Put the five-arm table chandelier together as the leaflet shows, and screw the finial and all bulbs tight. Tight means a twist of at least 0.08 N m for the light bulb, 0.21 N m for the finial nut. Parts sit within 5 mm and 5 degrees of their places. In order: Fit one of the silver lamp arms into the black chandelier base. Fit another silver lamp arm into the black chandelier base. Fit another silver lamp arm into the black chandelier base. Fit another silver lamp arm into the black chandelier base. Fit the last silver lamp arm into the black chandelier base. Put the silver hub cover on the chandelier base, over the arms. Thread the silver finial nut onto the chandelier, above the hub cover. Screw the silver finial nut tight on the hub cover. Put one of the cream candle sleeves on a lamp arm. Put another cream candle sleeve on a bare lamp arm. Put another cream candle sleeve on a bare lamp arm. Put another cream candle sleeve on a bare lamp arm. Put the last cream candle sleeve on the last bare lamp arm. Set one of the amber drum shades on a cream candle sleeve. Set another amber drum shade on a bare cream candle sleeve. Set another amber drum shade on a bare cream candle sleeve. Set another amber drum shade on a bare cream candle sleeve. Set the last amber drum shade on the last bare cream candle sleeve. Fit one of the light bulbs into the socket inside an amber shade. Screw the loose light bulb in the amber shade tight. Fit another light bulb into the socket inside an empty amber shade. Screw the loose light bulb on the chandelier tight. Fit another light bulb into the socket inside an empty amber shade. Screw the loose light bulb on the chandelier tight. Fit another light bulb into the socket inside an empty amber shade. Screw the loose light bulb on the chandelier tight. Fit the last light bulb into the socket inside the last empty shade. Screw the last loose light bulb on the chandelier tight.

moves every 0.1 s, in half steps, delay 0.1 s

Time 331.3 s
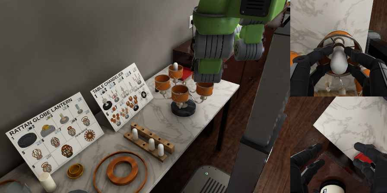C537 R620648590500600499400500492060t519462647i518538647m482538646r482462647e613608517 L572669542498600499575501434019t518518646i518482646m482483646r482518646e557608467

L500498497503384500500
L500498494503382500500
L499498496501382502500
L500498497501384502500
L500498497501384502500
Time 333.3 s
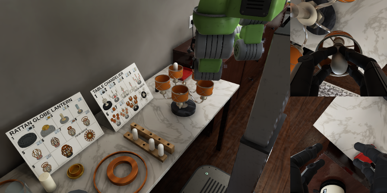C537 R620648590500600499400500492060t519462647i518538647m482538646r482462647e613608517 L572669542498600499535501594001t519508647i518490647m482492647r482512647e557615467

L500498497499610498500
L499498496499610498500
L500498497499610498500i500513494
L500498497500610500500
L502498496500612500500
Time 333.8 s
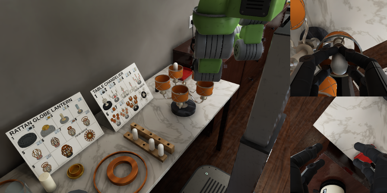C537 R620648590500600499400500492060t519462647i518538647m482538646r482462647e613608517 L572669542499600499598502519000t519506646i518492646m482494646r482509646e557612467

L502498496499612498500
L500496497499606498500
L500496497499580498500
L502496499500552500500
L502496499500526500500
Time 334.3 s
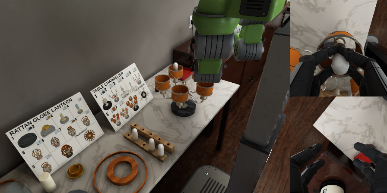C537 R620648590500600499400500492060t519462647i518538647m482538646r482462647e613608517 L572669542498600499577500437000t521503644i518492646m482499644r482510646e557608467

hold
hold
Lt499497499i500510496m500504498r500490496
Lt499499500i500504499m500502500r500496499
Lt500501500i500499500m500499500r500501500
Lt500502500i500499500r500501500
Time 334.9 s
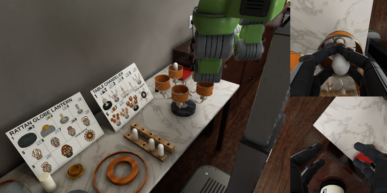C537 R620648590500600499400500492060t519462647i518538647m482538646r482462647e613608517 L572669542498600499573500431000t521503645i518491646m482499644r482511647e557608467

Lt499502500i500499500m500497500r500501500
Lt499503500i500498500m500497500r500502500
Lt498508500i500495499m500491500r500506499
Lt498513501i500492499m500485501r500509499
Lt498514502i500492500m500483502r500506500
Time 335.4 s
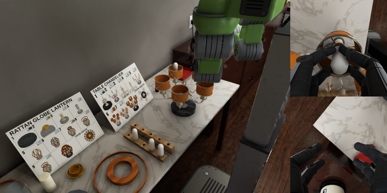C537 R620648590500600499400500492060t519462647i518538647m482538646r482462647e613608517 L572669542498600499573500431007t521509644i518486646m482494644r482516646e557608467

Lt498511502i500497501m500485503r500501501
Lt499502502m500496502r500498501
Lt499498500m500502500
Li500501500m500504500
Lt500498500
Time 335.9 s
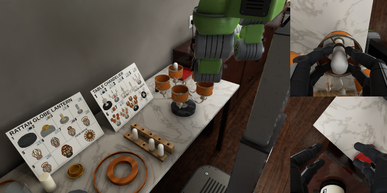C537 R620648590500600499400500492060t519462647i518538647m482538646r482462647e613608517 L572669542498600499572500431021t518519647i518482647m482481646r482518647e557608467

hold
L500496497500498500500t500502500i500498500m500498500r500502500
L500484497500488500500
L500468497501474502500
L500452497503462500500
L500442494502458499500
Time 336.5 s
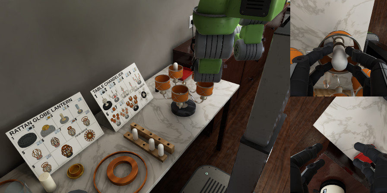C537 R620648590500600499400500492060t519462647i518538647m482538646r482462647e613608517 L572666542498600499579501438023t518520646i518480647m482480647r482520647e557607467

L495446491500464500500
L488456486498470501500
L469476471498468501500
L448492455500460500500
L428506438500448500500
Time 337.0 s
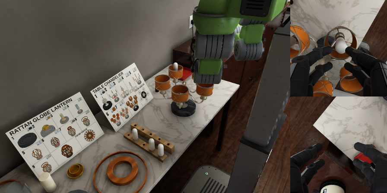C537 R620648590500600499400500492060t519462647i518538647m482538646r482462647e613608517 L569654539499600499595501468024t518520646i518480647m482480647r482520647e555604465

L413512427500438500500
L404516420500430500500
L401518417498428501500
L402518415498428501500
L402518418498426501500
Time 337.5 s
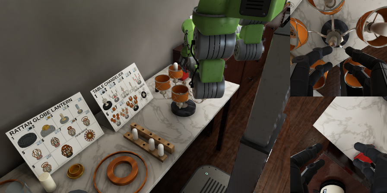C537 R620648590500600499400500492060t519462647i518538647m482538646r482462647e613607517 L546657521500600501597500525024t518520646i518480647m482480647r482520647e545615446

L402518418498426501500e473520433
L401518417498428501500e479514436
L401518417498428501500e483514441
L401520417497428500500
L401518417497428500500
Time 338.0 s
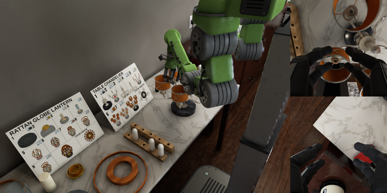C537 R620648590500600499400500492060t519462647i518538647m482538646r482462647e613607517 L520661500500600501560499580024t518520646i518480647m482480647r482520647e538621427

L401518417498426501500
L401518417498426501500e494510466
L401518417498428501500e490508474
L401520417498428501500e489510481
L404526417498428501500
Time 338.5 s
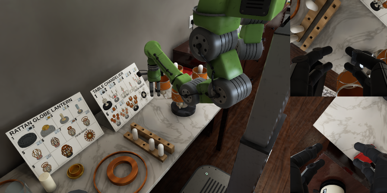C537 R620648590500600499400500492060t519462647i518538647m482538646r482462647e613607517 L494666478501600501496499600024t518520646i518480647m482480647r482520647e536625417

L406538420498432501500
L412554426498436501500
L422578435498444501500
L437594446498454501500
L457598463500470503500
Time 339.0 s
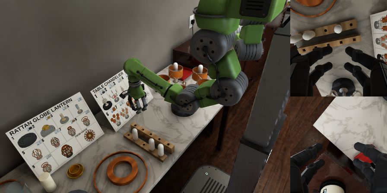C537 R620648590500600499400500492060t519462647i518538647m482538646r482462647e613608517 L470679459501600501440500580024t518520646i518480647m482480647r482520647e531632415

L476594478500482503500
L490574488
L496552493500496503500
L499528496
L502510499
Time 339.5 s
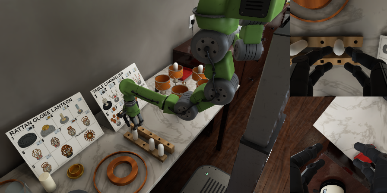C537 R620648590500600499400500492060t519462647i518538647m482538646r482462647e613608517 L464700454501600500427501569024t518520646i518480647m482480647r482520647e529640414

hold
L500500497
L500502497
L499516498
L499534498
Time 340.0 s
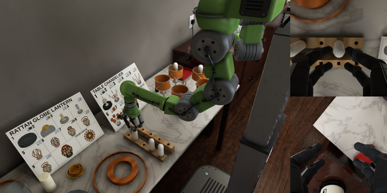C537 R620648590500600499400500492060t519462647i518538647m482538646r482462647e613608517 L464702454500600500427500569024t518520646i518480647m482480647r482520647e530641414

L499546498
L500552497501500502500
L500544497
L502536499
L502518499
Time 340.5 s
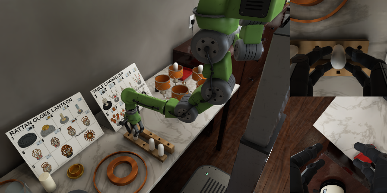C537 R620648590500600499400500492060t519462647i518538647m482538646r482462647e613608517 L463713454500600500427500569024t518520646i518480647m482480647r482520647e529643414

hold
L500500497
Lt500498500i500503500m500503500r500497500
Lt500495500i500506500m500505500r500494500
Lm500505500
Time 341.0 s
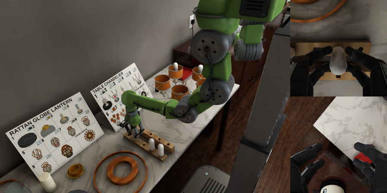C537 R620648590500600499400500492060t519462647i518538647m482538646r482462647e613608517 L464716454500600500427499569021t518519646i518481647m482481647r482519647e529644414

Lt500495500i500506500m500505500r500494500
Lt500496500i500506500m500505500r500494500
Lt500496500i500506500m500505500r500494500
Lt500496500i500506500m500505500r500497500
Lt500498500i500500499m500500499r500499499
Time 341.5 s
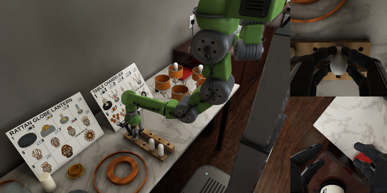C537 R620648590500600499400500492060t519462647i518538647m482538646r482462647e613608517 L463716454499600500427499569007t518512647i518489647m482488647r482511648e529644414

Lt500497499i500506497m500506498r500493497
Lt500494497i500511495m500510495r500488495
Lt500492496i500515493m500514494r500485493
Li500513494
hold
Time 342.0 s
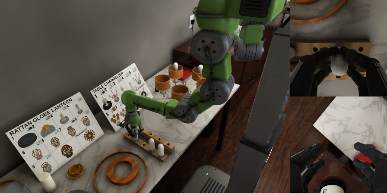C537 R620648590500600499400500492060t519462647i518538647m482538646r482462647e613608517 L463716454499600500427499569000t519509645i518493646m482492645r482508646e529644414

hold
hold
hold
L502500499
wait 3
L500482497
L500464497
L502450499
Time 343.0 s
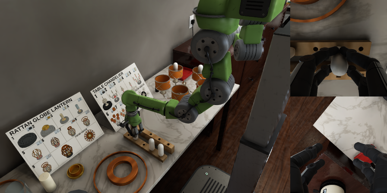C537 R620648590500600499400500492060t519462647i518538647m482538646r482462647e613608517 L464715454499600500427499569000t519508645i518493646m482492645r482508646e530643414

L503442500
L504422502499494498500
L507402508499486498500
L514388519502474499500
L521384530500460497500
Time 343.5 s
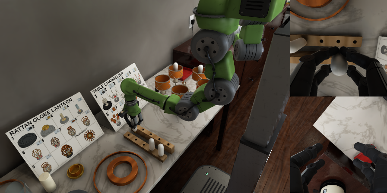C537 R620648590500600499400500492060t519462647i518538647m482538646r482462647e613608517 L464696455499600500424499565000t519508645i518493646m482492645r482508646e530640414

L530388543500442497500
L539402557500430497500
L544422563500420497500
L544440565499416496500
L544454565499416496500
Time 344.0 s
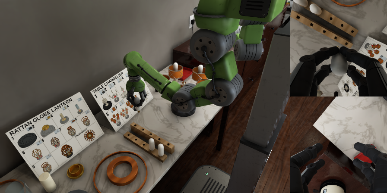C537 R620648590500600499400500492060t519462647i518538647m482538646r482462647e613608517 L473669467499600501401499516000t519508645i518493646m482492645r482508646e528631419

L544464565500416497500
L542470564502416499500
L544470563502418499500
L544472563500418497500
L544472563500416497500
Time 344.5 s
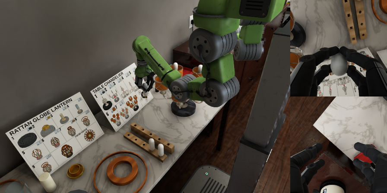C537 R620648590500600499400500492060t519462647i518538647m482538646r482462647e613608517 L484659485500600500419500442000t519508645i518493646m482492645r482508646e527625427

L544472563502416499500
L544470563502418499500
L544470563502416499500
L543470561502416499500
L543472561502416499500
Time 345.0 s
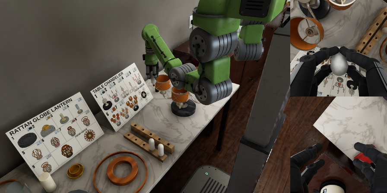C537 R620648590500600499400500492060t519462647i518538647m482538646r482462647e613608517 L496652503501600500483500402000t519508645i518493646m482492645r482508646e528617439

L543476561502418499500
L537490555502426499500
L534508548502434499500
L526534536502448499500
L518552524502462499500
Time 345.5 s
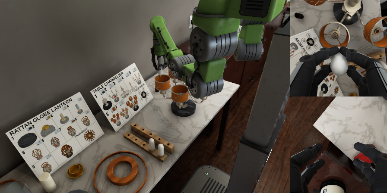C537 R620648590500600499400500492060t519462647i518538647m482538646r482462647e613608517 L507648520501600500551499414000t519508645i518493646m482492645r482508646e529613451

L509556511500478500500
L504546502503492500500
L500528497503498500500
hold
hold
